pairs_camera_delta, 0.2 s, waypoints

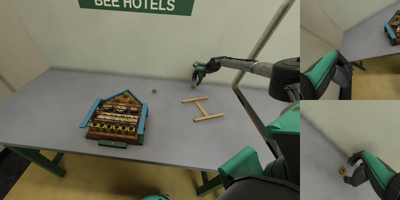R 309 -124 806, -5 71 70, -6 -70 71, 42, tips 15 18 124, 24 75 125, 6 75 125, -10 40 66, -22 39 60. L -481 101 208, -5 72 69, 32 67 -67, 0, tips 22 -44 80, 17 -48 125, 6 -43 74, -10 -41 66, -22 -39 60. Base. Head -28 39. Camera 511, 4 -72 -69

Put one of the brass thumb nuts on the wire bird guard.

R: position x=-1 y=+3 z=+3 rotation rx=+0.2 ry=+0.3 rz=+0.4 grip=-1 thumb thumb_x=+0 thumb_y=+0 thumb_z=+0 index index_x=+0 index_y=+0 index_z=+0 middle middle_x=+0 middle_y=-1 middle_z=+0 ring ring_x=+0 ring_y=+0 ring_z=+0 little little_x=+0 little_y=+1 little_z=-1 | L: position x=+0 y=+0 z=+0 rotation rx=+0.3 ry=+0.0 rz=+0.1 thumb thumb_x=+0 thumb_y=+0 thumb_z=+0 index index_x=+0 index_y=+0 index_z=+0 middle middle_x=+0 middle_y=+0 middle_z=+1 ring ring_x=+0 ring_y=+0 ring_z=+0 little little_x=+0 little_y=+0 little_z=+1 | base forward=+0 left=-1 turn_left=+0.1 | head pan=+0.1 tilt=+0.0
